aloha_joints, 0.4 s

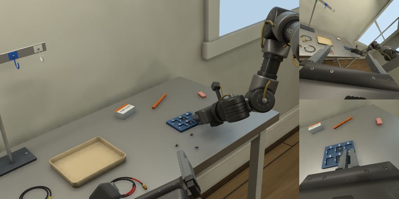R joints -25 87 -46 115 55 -63 -91, 332 -681 24, 54 -68 -49, -78 -62 0, 9. L joints 45 37 -32 132 -46 1 -76, 432 30 323, 13 -99 -7, -90 -15 40, 110. Torso joints 763. Camera 370 484 684, 10 -89 -45, -99 -7 -7
[0.784, 0.641, -0.553, 2.307, -0.811, 0.021, -1.327, 1.00, -0.434, 1.520, -0.809, 2.012, 0.967, -1.093, -1.593, 0.08, 0.763]

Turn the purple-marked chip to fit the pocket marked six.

[0.784, 0.641, -0.553, 2.307, -0.811, 0.022, -1.327, 1.00, -0.434, 1.520, -0.809, 2.012, 0.964, -1.093, -1.591, 0.22, 0.763]
